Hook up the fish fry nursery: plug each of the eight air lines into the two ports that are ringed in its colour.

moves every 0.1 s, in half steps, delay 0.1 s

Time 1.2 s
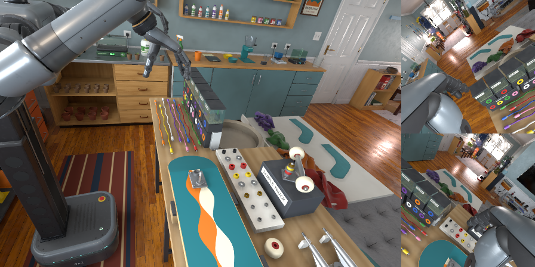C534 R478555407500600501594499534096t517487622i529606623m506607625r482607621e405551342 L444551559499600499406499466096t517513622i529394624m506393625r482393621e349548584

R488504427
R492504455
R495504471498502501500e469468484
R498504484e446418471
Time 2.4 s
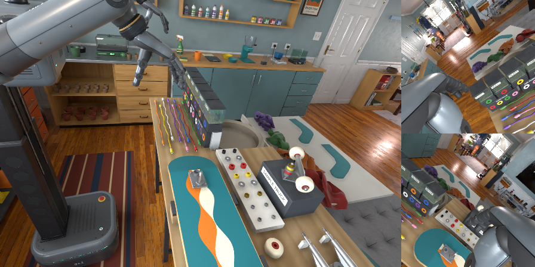C534 R476555392500600500594500534096t517487622i529606623m506607625r482607621e391549337 L445551558499600499406499466096t517513622i529394624m506393625r482393621e349548584

hold
hold
hold
Lm500501500
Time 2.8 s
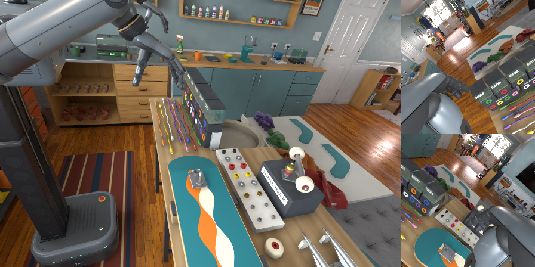C534 R476556392500600500594500534096t517487622i529606623m506607625r482607621e390549337 L444551558499600499406499466096t517513622i529394624m506393625r482393621e349548584

Lm500515500r501508501
Lm500547486r503537497
Li500501500m500555466r505562472
Lm500542454r504555453
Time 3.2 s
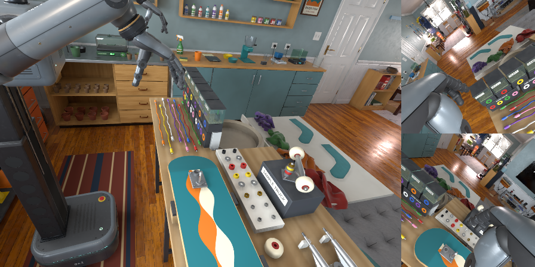C534 R476556392500600500594500534096t517487622i529606623m506607625r482607621e390549337 L444551558499600499406499466086t517513622i529394624m506427618r484418621e349548584

Lm500518465r501528452
hold
Lr500500490
Lm500501498r500499496
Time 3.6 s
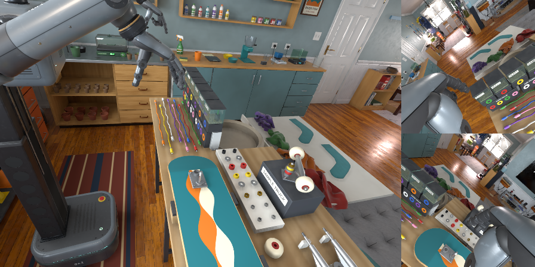C534 R476556392500600500594500534096t517487622i529606623m506607625r482607621e390549337 L444551558499600499406499466071t517513622i529395624m506456576r487460569e349548584

Lm500500499
L504498499503502498500
L512490498507506492500
L520482499511512488500e507490499
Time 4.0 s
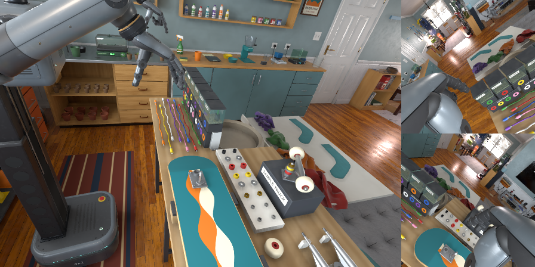C534 R476556392500600500594500534096t517487622i529606623m506607625r482607621e390549337 L445550558501600501405501468071t517513622i529395624m506456575r487459566e349548584

L529474498516516485500e507484499
L535464495521518478500e510484500
L541454493526522474500e513488500
L545446490530526471500e513488500
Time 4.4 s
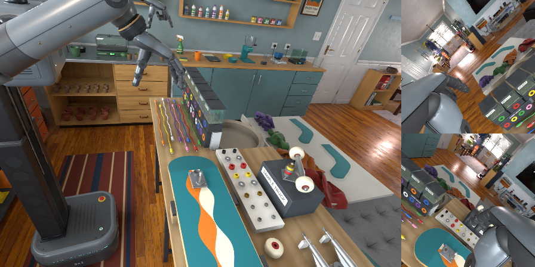C534 R476555392500600500594500534096t517487622i529606623m506607625r482607621e390549337 L453543558515598513403518481071t517513622i529395624m506456575r487459566e351546584

L547442486534528468500e509482498
L548438480535530464500e504482499
L545440477533528464500e504486499
L540448473525528465500e500490500
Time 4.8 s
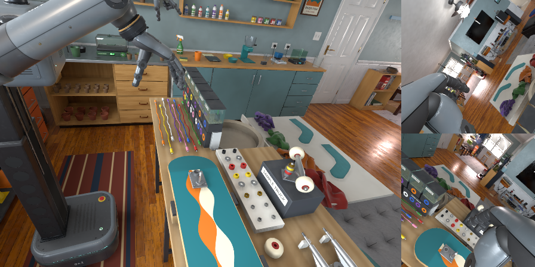C534 R476556392500600500594500534096t517487622i529606623m506607625r482607621e390549337 L464529555543585530410542509071t517513622i529395624m506456575r487459566e353543583

L536460471517528466500e493488501
L531476468511528468500e488492502
L524484466503530472500e486492501
L519494462499532473500e483492501
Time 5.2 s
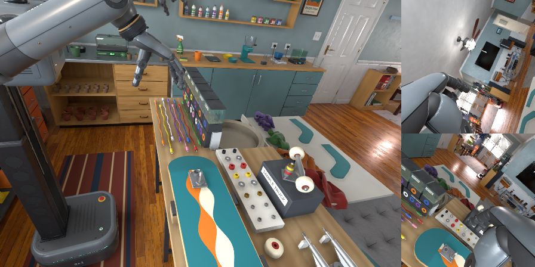C534 R476556392500600500594500534096t517487622i529606623m506607625r482607621e390549337 L473520548568568528427560533071t517513622i529395624m506456575r487459566e352541584

L512496457499536476500e481492502
L503498449503540475500e481492502
L494492441512544473500e486490501
L488486427524548469500e496492501
